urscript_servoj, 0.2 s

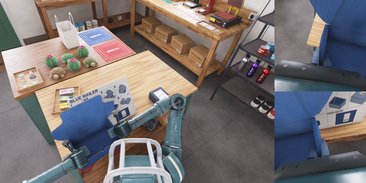R joints 137 40 -110 133 86 -75 92, 406 -123 155, 60 0 -80, 1 -100 0, 9. L joints 129 40 -101 134 84 -82 94, 400 117 157, 61 1 -79, 0 -100 0, 9. Torso joints 249. Base. Camera -93 121 1054, 53 -44 -72, -61 -79 4
servoj([2.3824, 0.6938, -1.9230, 2.3169, 1.5051, -1.3034, 1.6017]) # right
rq_move(234) # right
servoj([2.2466, 0.6993, -1.7610, 2.3339, 1.4622, -1.4375, 1.6413]) # left
rq_move(234) # left
set_torso([0.249])
set_base([0.000, 0.000, 0.0000])

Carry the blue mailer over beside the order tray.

servoj([2.3822, 0.6903, -1.9246, 2.3132, 1.5053, -1.3077, 1.6067]) # right
rq_move(254) # right
servoj([2.2462, 0.7032, -1.7619, 2.3361, 1.4588, -1.4356, 1.6318]) # left
rq_move(255) # left
set_base([0.000, 0.027, 0.0000])
